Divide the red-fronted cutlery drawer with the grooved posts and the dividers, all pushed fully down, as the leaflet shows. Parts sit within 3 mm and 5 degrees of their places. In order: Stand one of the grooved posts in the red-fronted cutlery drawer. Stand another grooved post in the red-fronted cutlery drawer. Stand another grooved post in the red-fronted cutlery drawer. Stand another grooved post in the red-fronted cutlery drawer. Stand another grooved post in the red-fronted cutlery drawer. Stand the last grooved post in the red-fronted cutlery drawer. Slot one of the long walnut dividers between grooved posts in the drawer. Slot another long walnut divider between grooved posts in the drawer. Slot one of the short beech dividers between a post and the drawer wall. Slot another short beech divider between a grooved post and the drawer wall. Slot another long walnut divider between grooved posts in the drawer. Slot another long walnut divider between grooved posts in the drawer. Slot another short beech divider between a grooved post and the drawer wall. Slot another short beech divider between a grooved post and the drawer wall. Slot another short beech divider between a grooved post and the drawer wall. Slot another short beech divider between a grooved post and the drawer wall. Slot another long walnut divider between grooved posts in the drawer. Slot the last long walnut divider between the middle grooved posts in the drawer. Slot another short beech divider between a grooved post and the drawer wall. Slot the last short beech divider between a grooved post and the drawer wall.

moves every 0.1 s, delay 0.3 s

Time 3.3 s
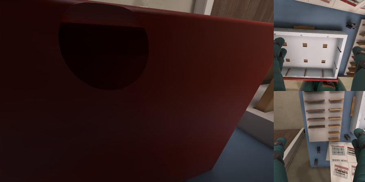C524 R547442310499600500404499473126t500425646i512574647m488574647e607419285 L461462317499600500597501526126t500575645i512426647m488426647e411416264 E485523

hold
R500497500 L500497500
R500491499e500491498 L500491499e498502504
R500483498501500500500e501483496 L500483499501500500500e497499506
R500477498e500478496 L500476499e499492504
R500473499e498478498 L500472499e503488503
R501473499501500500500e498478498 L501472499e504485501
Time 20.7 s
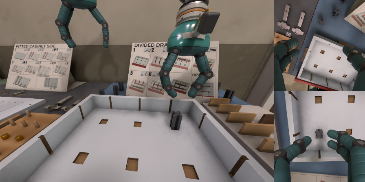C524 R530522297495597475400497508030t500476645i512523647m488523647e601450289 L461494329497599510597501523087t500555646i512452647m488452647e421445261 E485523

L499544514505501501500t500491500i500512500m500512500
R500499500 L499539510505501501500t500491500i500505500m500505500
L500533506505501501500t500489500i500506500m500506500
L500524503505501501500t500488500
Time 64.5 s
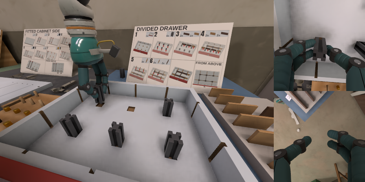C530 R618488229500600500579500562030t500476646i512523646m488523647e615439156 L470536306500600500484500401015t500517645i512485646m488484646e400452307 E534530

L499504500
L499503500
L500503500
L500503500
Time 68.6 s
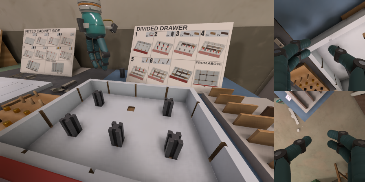C530 R618488229500600500579500562030t500476646i512523646m488523647e615439156 L468521330499600501570501428034t500526645i512475647m488475647e399447306 E534530

L499500519500482500500
L499500520500482500500
L500501520500482500500
L500501520501482500500
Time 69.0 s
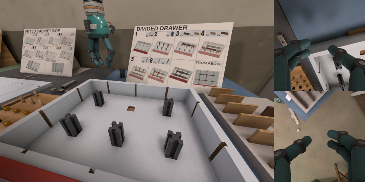C530 R618488229500600500579500562030t500476646i512523646m488523647e615439156 L467521339499600500587501451034t500526645i512475647m488475647e401448307 E534530

L500500519501483500500
L501500519500483499500
L501500520500482499500
L502501520500482500500
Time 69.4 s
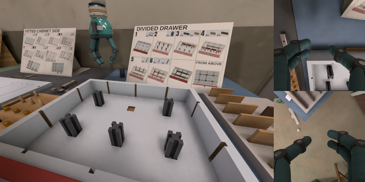C530 R618488229500600500579500562030t500476646i512523646m488523647e615439156 L467521347499600500596501473034t500526645i512475647m488475647e404450310 E534530

L502500519500482500500
L503500519501482500500e513500506
L504500519501482500500
L506501519500483500500
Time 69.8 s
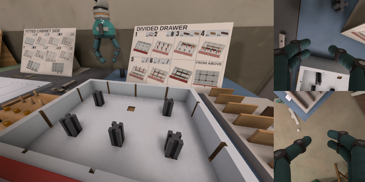C530 R618488229500600500579500562030t500476646i512523646m488523647e615439156 L468521356500600499600500503034t500526645i512475647m488475647e408451312 E534530

L507502518500483500500
L509502517500482500500
L511502515500482500500
L513503514501482500500
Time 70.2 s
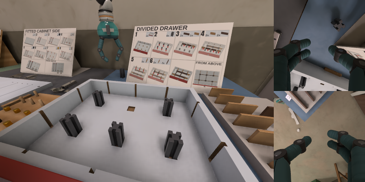C530 R618488229500600500579500562030t500476646i512523646m488523647e615439156 L470522364500600499596500527034t500526645i512475647m488475647e415452315 E534530

L513506513501482500500
L513509512500482500500
L511513509500482500500
L508515507501483500500
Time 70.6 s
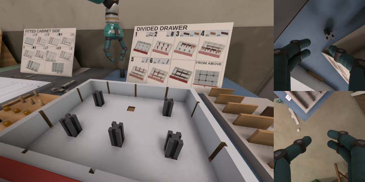C530 R618488229500600500579500562030t500476646i512523646m488523647e615439156 L474523371500600499585500552034t500526645i512475647m488475647e423455318 E534530

L504514505501483500500
L502512502500483500500
L501508500500490500500
L500503500500497500500
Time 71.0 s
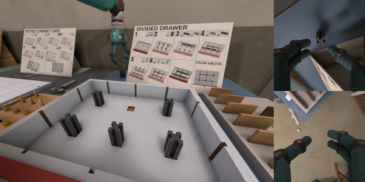C530 R618488229500600500579500562030t500476646i512523646m488523647e615439156 L479529375500600500566500575034t500526645i512475647m488475647e430458320 E534530

hold
hold
L500505501500500500500
L500511501500499500500
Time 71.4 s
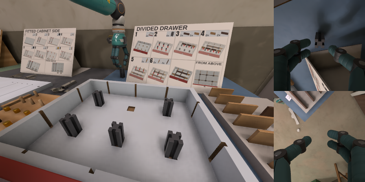C530 R618488229500600500579500562030t500476646i512523646m488523647e615439156 L480531376500600500556500583034t500526645i512475647m488475647e431460320 E534530

L500514501
L500515501
L500516500
L500515500t500496500i500505500m500505500
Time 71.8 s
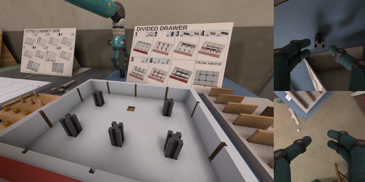C530 R618488229500600500579500562030t500476646i512523646m488523647e615439156 L479534376500600500555500584034t500526645i512475647m488475647e432461320 E534530

L500510500i500506500m500506500
L500507500t500496500
Lt500496501i500506500m500506500
L500501500t500496501i500506500m500506500
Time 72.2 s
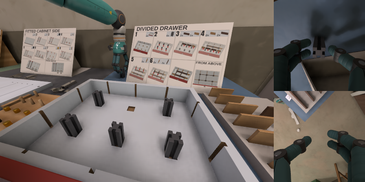C530 R618488229500600500579500562030t500476646i512523646m488523647e615439156 L480541376500600500555500583031t500525645i512477647m488477647e433464320 E534530

Lt500495500i500506500m500506500
Li500506500m500506500
Lt500493497i500504498m500504498
Lt500485494i500511495m500510495
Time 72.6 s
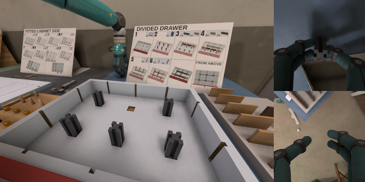C530 R618488229500600500579500562030t500476646i512523646m488523647e615439156 L480542376500600500555500584020t500520646i512484647m488483647e433465320 E534530

L500499500t500477489i500516492m500516492
L499490499500499500500t500476489i500518492m500518492
L498479497500498500500
L496468490500496500500
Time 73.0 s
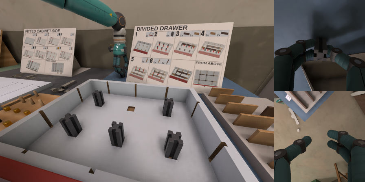C530 R618488229500600500579500562030t500476646i512523646m488523647e615439156 L480542376500600500555500584016t500519645i512485647m488485646e433465320 E534530

L495462481500495500500e478473494
L493460473500495500500e472471491
L494464466499495500500e471476489
L499473458499496500500e474481489
